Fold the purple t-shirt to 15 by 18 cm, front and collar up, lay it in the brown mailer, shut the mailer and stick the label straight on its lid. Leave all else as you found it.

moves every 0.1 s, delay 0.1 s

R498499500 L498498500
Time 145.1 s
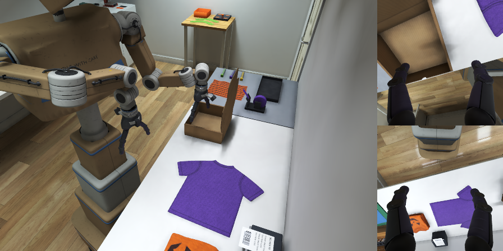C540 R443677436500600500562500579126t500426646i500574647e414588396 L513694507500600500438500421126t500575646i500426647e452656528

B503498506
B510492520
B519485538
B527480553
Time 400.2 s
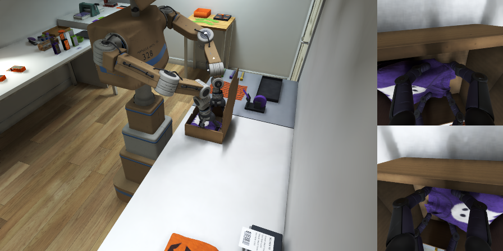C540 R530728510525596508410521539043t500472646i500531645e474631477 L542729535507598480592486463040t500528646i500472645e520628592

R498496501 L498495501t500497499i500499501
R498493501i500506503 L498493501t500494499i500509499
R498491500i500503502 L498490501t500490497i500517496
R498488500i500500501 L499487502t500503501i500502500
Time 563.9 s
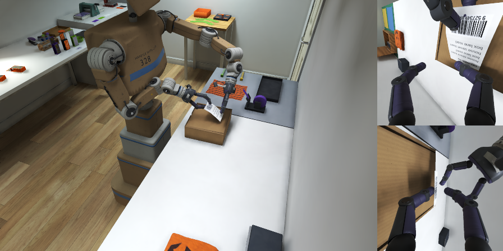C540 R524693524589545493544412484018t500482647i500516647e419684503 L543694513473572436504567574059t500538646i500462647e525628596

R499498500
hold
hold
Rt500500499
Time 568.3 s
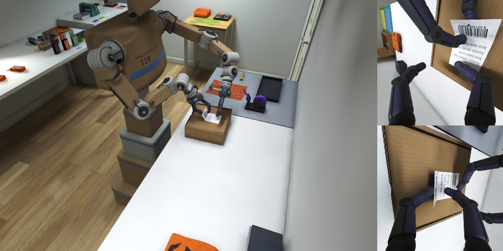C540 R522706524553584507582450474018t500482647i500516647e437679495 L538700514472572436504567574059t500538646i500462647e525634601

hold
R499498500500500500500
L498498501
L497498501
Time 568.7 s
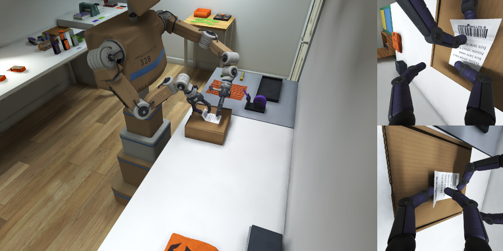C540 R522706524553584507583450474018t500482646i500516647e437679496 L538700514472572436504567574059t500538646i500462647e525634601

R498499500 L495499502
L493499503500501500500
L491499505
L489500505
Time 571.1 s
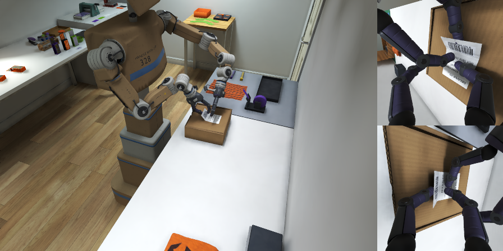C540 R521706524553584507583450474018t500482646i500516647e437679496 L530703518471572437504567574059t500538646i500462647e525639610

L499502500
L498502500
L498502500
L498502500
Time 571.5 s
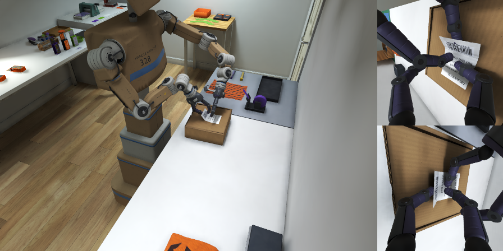C540 R521706524553584507583450474018t500482646i500516647e437679496 L530705518471572437504567574059t500538646i500462647e525639609

L499502500
Lt500503501
L499501500
Lt500505501
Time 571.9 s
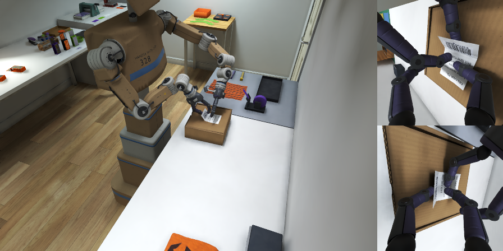C540 R521706524553584507583450474018t500481646i500516647e436679496 L531705518471572437504567574056t500535645i500462647e525640609

Rt500501500 L498501499t500506501
hold
L498502500t500507501
L498502500t500508501
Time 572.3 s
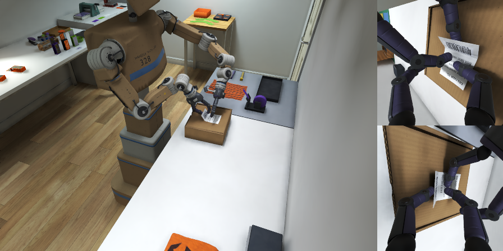C540 R521706524553584507583450474018t500481646i500516647e436679496 L531705518471572437504567574056t500535645i500462647e525639609

Lt500509502
hold
Lt500510502
L498502499t500511501
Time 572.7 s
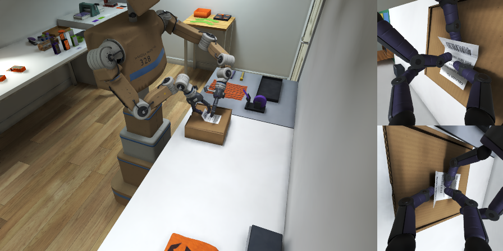C540 R521706524553584507583450474018t500482646i500516647e436679496 L531705518471572437504567574057t500535646i500462647e525639609

hold
Lt500511501
R498499500 Lt500511501
R497499500 L498502500t500512500
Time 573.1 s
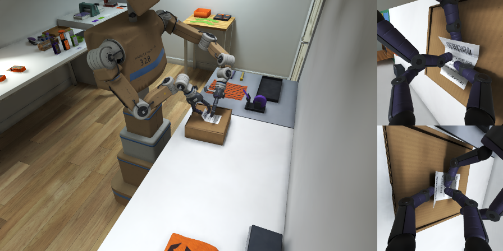C540 R521706524553584507583450474018t500482646i500516647e436679496 L531705518471572437504567574058t500536646i500462647e525639609

R496500501
Rt500501499 L498501500t500512500
R497499500 Lt500512501
R496499501
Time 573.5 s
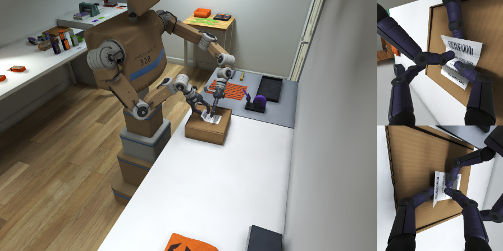C540 R521707524553584507583450474017t500482646i500516647e436680496 L531705518471572437504567574059t500538646i500462647e525639609

R496500501t500501500
R497500501
R497499501
R496499501
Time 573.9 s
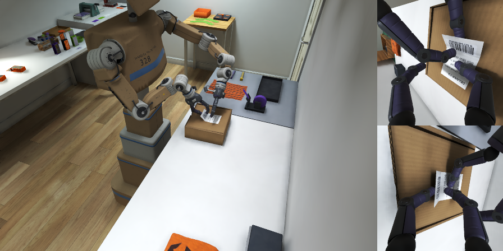C540 R519707525553584507583450474016t500483646i500516647e435680495 L531705518471572437504567574060t500539646i500462647e525639609

R496499501
R496499501
hold
hold
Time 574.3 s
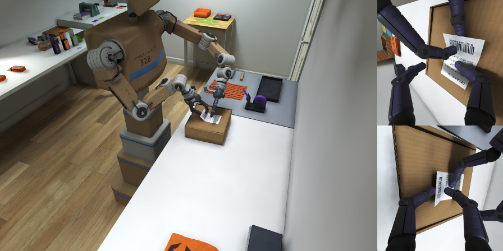C540 R518707525553584507583450474016t500483646i500516647e435680494 L531705518471572437504567574060t500539646i500462647e525639609

Lt500510500
hold
hold
R497498501
R495498501 Lt500509500
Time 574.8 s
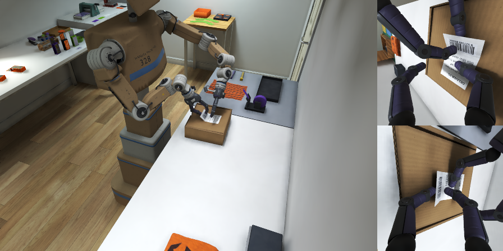C540 R518707525553584507583450474016t500483646i500516647e435680494 L531705518471572437504567574060t500539646i500462647e525639609

R494498501
R494498502
R493498502
R493498502 L499502502
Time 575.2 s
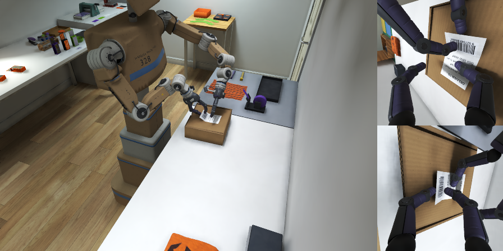C540 R517707526553584507583450474016t500483646i500516647e435680492 L531705518471572437504567574060t500539645i500462647e525639609

R494497502 Lt500508501
R494497502
R494497502
R494497502
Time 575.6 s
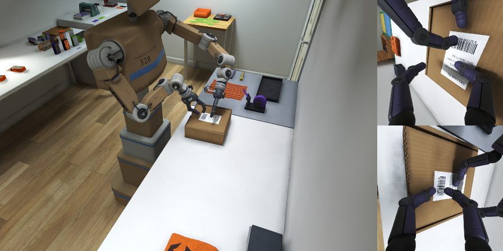C540 R514707526553584507583450474016t500483646i500516647e436680489 L531705518471572437504567574059t500538646i500462647e525639609

hold
R497498501
hold
hold
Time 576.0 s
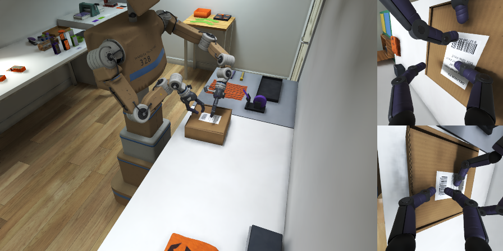C540 R513706527553584507583450474016t500483646i500516647e437679487 L531705518471572437504567574059t500538646i500462647e525639609

R497498498499499500500
R495497495497497499500
R494496493496495498500 Lt500508501
R493496493496494497500 L498502501
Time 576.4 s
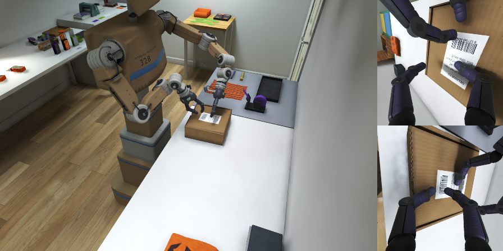C540 R512706526553584506583449476016t500483646i500516647e437679485 L531705518471572437504567574059t500538646i500462647e525639609

R492497491496494497500
R492498491496494497500
R492499491496493498500
R491499490495493498500
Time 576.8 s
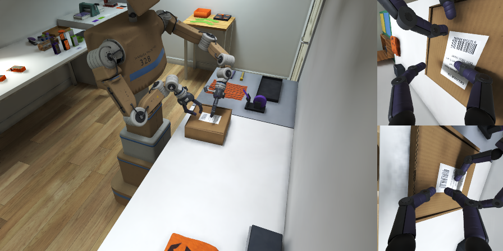C540 R510705522556582506582445487016t500483646i500516647e434679480 L531705518471572437504567574059t500537646i500462647e525639609

R491500490495493497500
R492500490495493497500 Lt500509501
R491502491495494497500
R492502492496494497500
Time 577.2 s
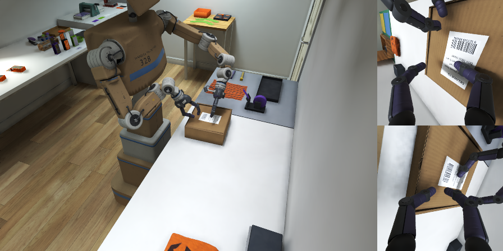C540 R507706518558581507581441499016t500483646i500516647e428681476 L531705518471572437504567574059t500537646i500462647e525639609

R493503493497495498500
R494502495497496498500
R497501497
hold
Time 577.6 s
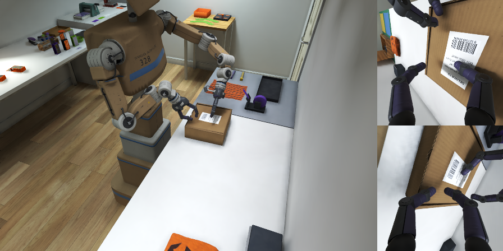C540 R504707515561579507579439508016t500483646i500516647e421683476 L531705518471572437504567574059t500538646i500462647e525639609

hold
hold
R498498500
hold
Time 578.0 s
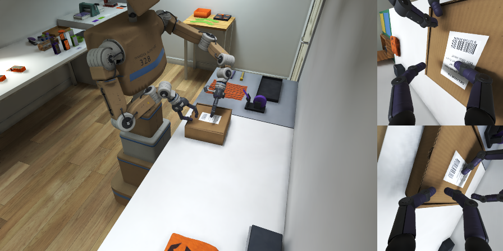C540 R504708514561579507578439509016t500483646i500516647e420683476 L531705518471572437504567574059t500538646i500462647e525639609

R499499501
R499501501
R499502501
R499502501
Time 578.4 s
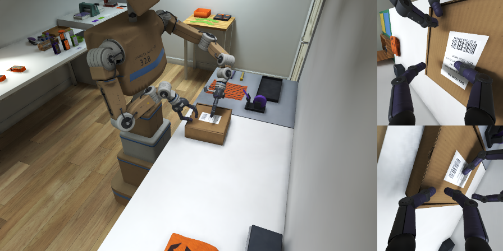C540 R504708514561579507578439509016t500483646i500516647e419683477 L531705518471572437504567574059t500538646i500462647e525639609

R498502501
R498502500
R499502500
R499502501
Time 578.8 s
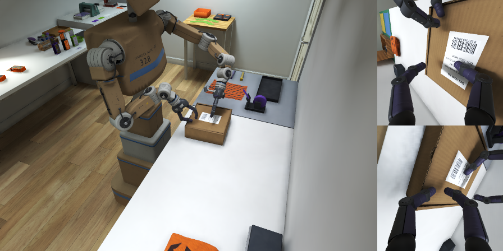C540 R504710514561579507579439509016t500483646i500516647e417684479 L531705518471572437504567574059t500538646i500462647e525639609

R499502501 Lt500509500
Rt500499501
R499501501
Rt500497502
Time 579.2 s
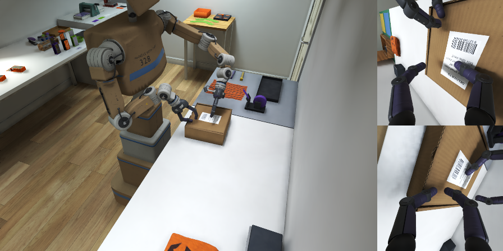C540 R504710514561579507578439509013t500486645i500516647e415685482 L531705518471572437504567574059t500538645i500462647e525639609

Rt500495503
Rt500494503
Rt500493503 Lt500508501
hold
Rt500492503
Rt500491503 L497501503
L495501505
R499501501t500490503 L493501506
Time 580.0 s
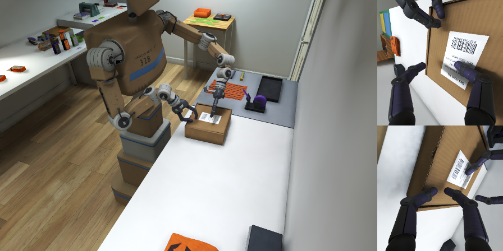C540 R504710514561579507578439509013t500487645i500516647e415685482 L530705518471572437505567574059t500538646i500462647e525640609

Rt500490503 L493501506t500508501
Rt500489503 L493502506
R499500501 L492502506
Rt500488504 L492502505
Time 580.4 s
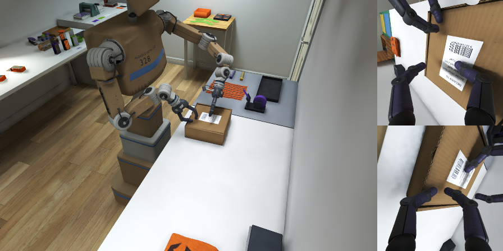C540 R504710514561579507578438509013t500486645i500516647e415685482 L528705520472572437505567574059t500538646i500462647e525641612

L492501505
L492501504
Rt500488503 L492502504t500507501
L492502504
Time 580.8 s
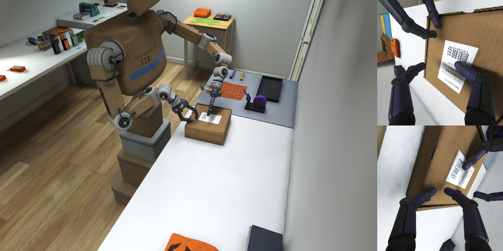C540 R504710514561579507578438509014t500485646i500516647e416685481 L526705522472572437505567574059t500538646i500462647e525642615

L492501504
R498501501t500488503 L491501503
L491502503
L491502504t500507500
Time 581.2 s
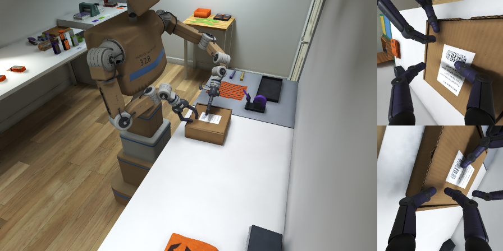C540 R504710514561579507578438509015t500484646i500516647e416685481 L524705523472572437505567574059t500538646i500462647e525643617

L491501504
L491501503
Rt500488504 L491502503
hold
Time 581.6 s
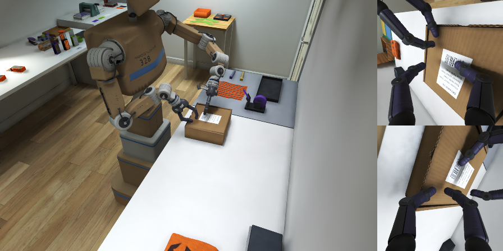C540 R505710514561579507578438509016t500484646i500516647e416684481 L521705524472572437505567574060t500539646i500462647e524644619

hold
R498501501t500488503
hold
hold
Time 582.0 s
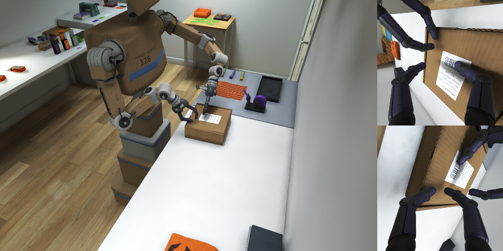C540 R505710514561579507578438509016t500483646i500516647e416684481 L520705524472572437504567574059t500538646i500462647e524644620

L497501500t500506500
Rt500489503 L496501498
R497501500t500490503 L495501495t500506501
L494501493
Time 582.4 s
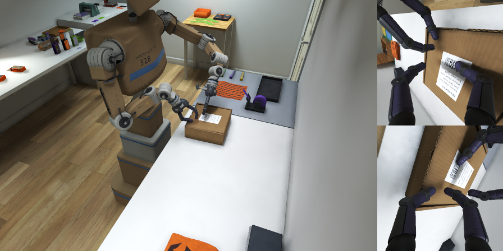C540 R505710514561579507578438509016t500483646i500516647e416684481 L520705524471572437504567574060t500539645i500462647e524644620

Rt500490502 L494502491t500505501
Rt500491502 L494502489
L494502489t500502501
Rt500492502 L494502488
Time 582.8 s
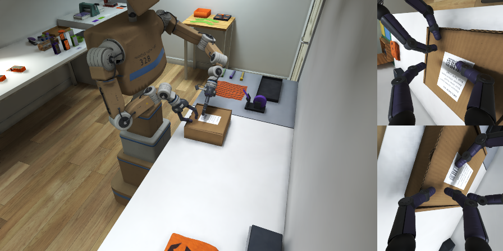C540 R504710514561579507578438509017t500482646i500516647e416684481 L519705521472573438505566575063t500542646i500462647e524644617

Rt500493502 L494502488t500500501
R499501502 L494501488
L497501492t500501501
Rt500494503 L499501494
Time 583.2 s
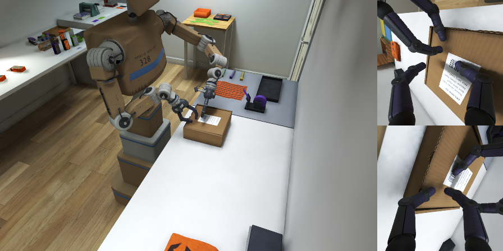C540 R504710514561579507578439509017t500482646i500516647e416684481 L517705517471572437505566575061t500540646i500462647e524644613

L501501495
L504501496t500502500
Rt500494502 L506501496
Rt500494502 L508501496
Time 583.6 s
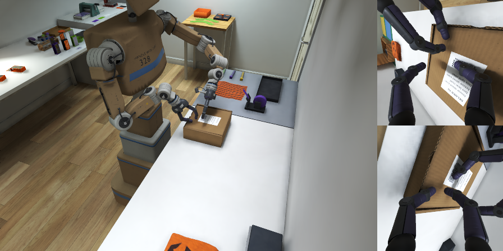C540 R504710514561579507578439509016t500483646i500516647e416684480 L518705515471572437504567574059t500538646i500462647e523644611

L508501497
L508501497
Rt500495502 L508501498t500504500
L508501498t500505500
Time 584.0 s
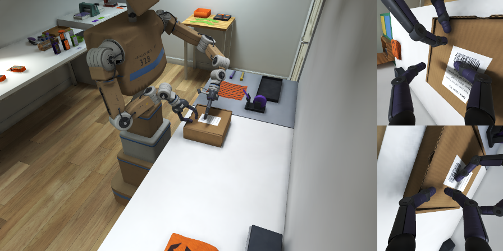C540 R504710514561579507578439509016t500483646i500516647e416684481 L522705513471572437504567574058t500537646i500462647e523643608

L508501498
L507501498t500506501
L508501498t500507501
L508501498
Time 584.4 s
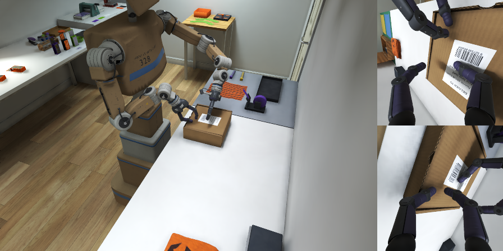C540 R504710514561579507578439509016t500484646i500516647e416684481 L525705512471572437504567574057t500536646i500462647e523641605

L508501498
R498501502 L507501498t500508501
L508502498
L508501498
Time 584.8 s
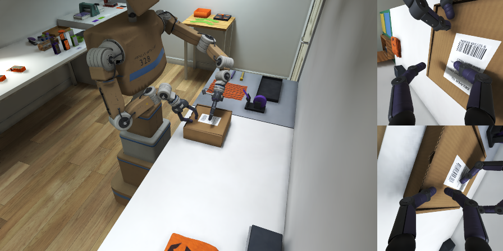C540 R504710514561579507578438509015t500484646i500516647e416684481 L528705511471572437504567574058t500536646i500462647e523640602

R499501503 L508501498
L509501499t500509500
Rt500494502 L509502499
L509501499
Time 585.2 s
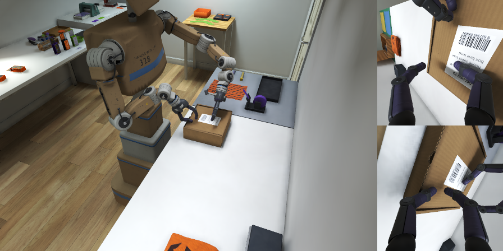C540 R504710514561579507578438509015t500485646i500516647e416684481 L532705510471572437504567574058t500537646i500462647e523638598

L508501500
Rt500493502 L507501501t500508501
L506502502
L505501505t500508501
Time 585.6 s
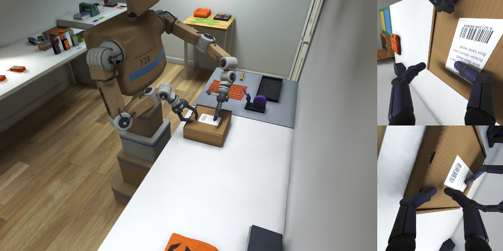C540 R504710514561579507578438509015t500485646i500516647e416684481 L535705510471572437504567574059t500538645i500462647e522636595

L505501508
Rt500492502 L504501510
L504502510
L503502511t500508501
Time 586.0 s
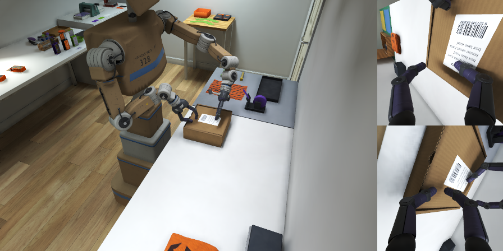C540 R504710514561579507578438509015t500484646i500516647e416684481 L537705512471572437504567574059t500538646i500462647e522635596

L502501512
L501501512t500509501
L501502512
L500502511t500509501
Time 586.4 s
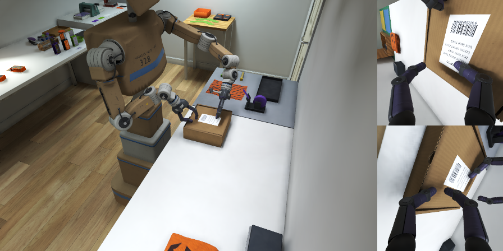C540 R504710514561579507578438509015t500484645i500516647e416684481 L538705515471572437504567574058t500537646i500462647e524636599

L499502510
L497501508t500510501
L494501507
L492502506
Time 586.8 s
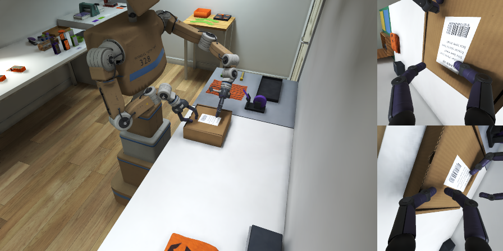C540 R504710514561579507578438509015t500484645i500516647e416684481 L538705518472572436504567574058t500537646i500462647e525637603

L490502506
L492502504
hold
hold
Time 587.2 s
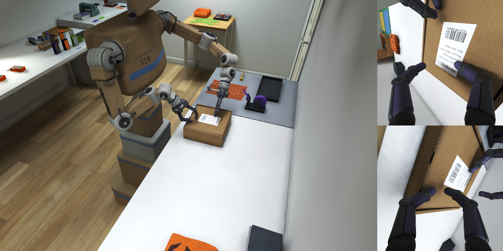C540 R504710514561579507578438509015t500484645i500516647e416684481 L536705520472572437505567574059t500538646i500462647e525638607

R499496502 L497498502
R498491502 L497493502
R498487501 L499489503500500500500
R498485499t500501500 L499486503
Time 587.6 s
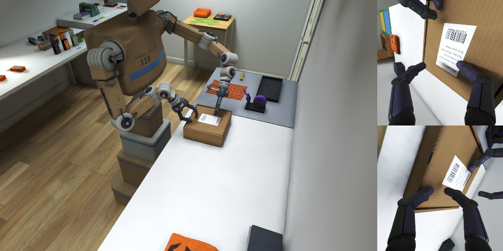C540 R504708514561579507578439509021t500478647i500516647e419683478 L536703520471572437504567574066t500545647i500462647e525638608

R497483497t500505499 L499483503501500498500t500495499
R496483496t500506499 L499482504503501497500t500493499
R495483494t500504499 L498482506503501496500t500493499
R495483492 L498483507503501496500
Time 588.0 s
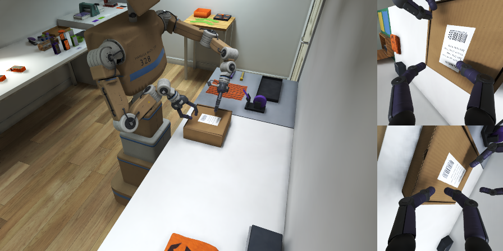C540 R504702513561579507578439509017t500482647i500516647e425680469 L536697521473574439507565576062t500541646i500462647e527635610

R495484490 L498484509503501496500
R495485488 L498483510503501496500
R495487487 L498485511503501496500
R495489487 L498487511503501496500
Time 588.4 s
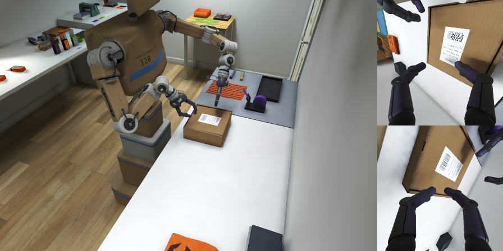C540 R502696508561579507578439509016t500483646i500516647e425678465 L536691525477578442512561578060t500539646i500462647e529631614

R495491488e498499496 L497489510502501497500
R495493490e499499496 L498491509502500498500
R497495494 L498494506
R498498498
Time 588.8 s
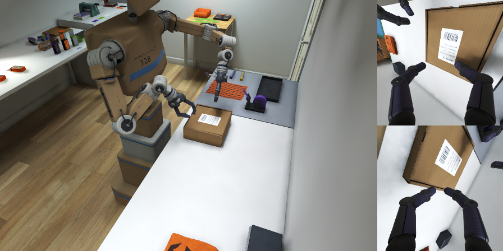C540 R501693503561579507578438509016t500483646i500516647e424677463 L535687529481581445514558580060t500539646i500462647e530629617

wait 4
R499499501
hold
hold
hold
R499497497t500489500i500511500 L499497503501501499500t500512500i500488500
